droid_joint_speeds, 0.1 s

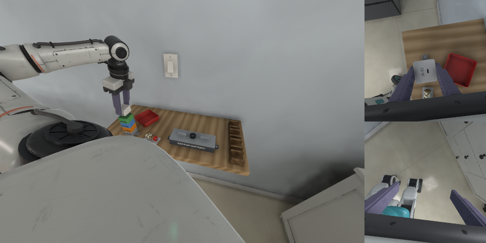R joints -14 131 41 130 -47 79 -124, 295 -229 229, 0 0 -100, 0 -100 0, 128. L joints 64 123 -62 112 92 -98 121, 167 623 159, -16 20 -97, 77 64 0, 49. Torso joints 364. Base. Head 55 40. Camera 119 69 482, 44 63 -64, 82 -58 0

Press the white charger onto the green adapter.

[-0.01, 0.02, 0.01, -0.01, 0.01, -0.01, 0.00, 0.00, -0.01, 0.00, -0.14, 0.03, -0.05, 0.14, 0.03, 0.70, 0.000, 0.000, 0.000, 0.00, 0.00, 0.00]
